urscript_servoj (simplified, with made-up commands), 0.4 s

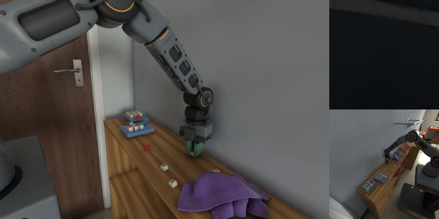R joints 8 52 85 0 43 -18, 581 -71 26, 1 0 -100, 18 -98 0, 17. Torso joints 465. Base. Camera 164 -386 318, 63 72 -28, 75 -66 2
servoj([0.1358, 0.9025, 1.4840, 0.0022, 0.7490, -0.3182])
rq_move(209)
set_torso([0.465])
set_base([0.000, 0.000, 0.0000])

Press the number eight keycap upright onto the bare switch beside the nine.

servoj([0.0294, 0.8007, 1.5249, 0.0648, 0.8459, -0.5227])
rq_move(254)
